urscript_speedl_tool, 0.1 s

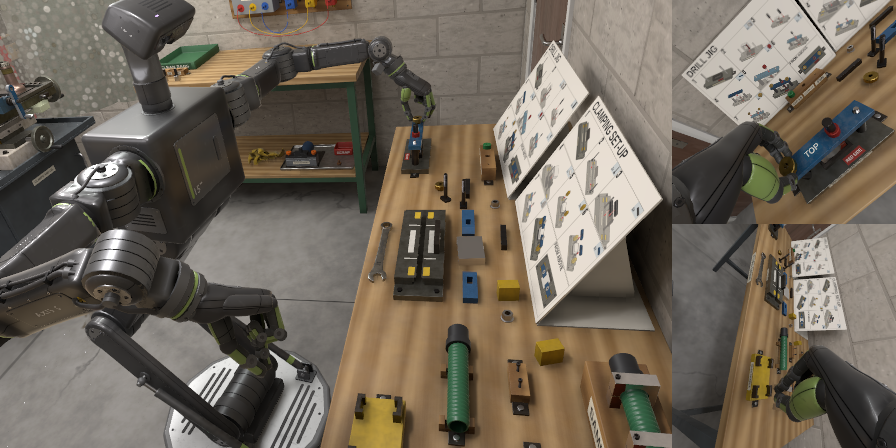R -150 501 465, 27 91 -30, 68 4 73, 0, tips 14 37 123, 19 48 125, 6 44 68, -10 41 60, -22 40 55. L 171 604 1466, -1 100 0, -94 -1 33, 21, tips 16 -29 124, 23 -65 125, 5 -65 125, -10 -41 58, -22 -41 53. Base. Camera 703, -6 54 84, 99 12 0

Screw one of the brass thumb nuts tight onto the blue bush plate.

speedl(in_tool([0.000, 0.000, 0.000, 0.00, 0.00, 0.00]), a=5) # right
rq_move(255) # right
set_thumb([0.000, 0.000, 0.000]) # right
set_index([0.000, 0.000, 0.000]) # right
set_middle([0.000, 0.000, 0.000]) # right
set_ring([0.000, 0.000, 0.000]) # right
set_little([0.000, 0.000, 0.000]) # right
speedl(in_tool([0.000, 0.000, 0.000, 0.02, 0.00, 1.70]), a=5) # left
rq_move(237) # left
set_thumb([-0.002, 0.087, 0.032]) # left
set_index([0.005, -0.043, 0.015]) # left
set_middle([-0.004, -0.038, 0.020]) # left
set_ring([0.000, 0.000, 0.000]) # left
set_little([-0.001, 0.002, 0.011]) # left
set_base([0.000, 0.000, 0.00])
